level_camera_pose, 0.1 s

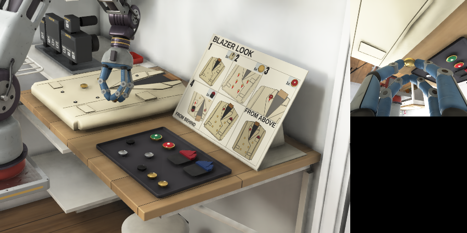R -173 642 1595, -12 89 -43, 96 0 -27, 19, tips 19 -16 146, 18 19 146, -18 7 146, -18 -3 146. Camera 744, 1 40 91, 100 -3 0
R457661649488589457596500473019t500500500i500500500m500500500r500500500

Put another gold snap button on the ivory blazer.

R450661661488589457596500473004t500511496i500485494m500485493r500515492
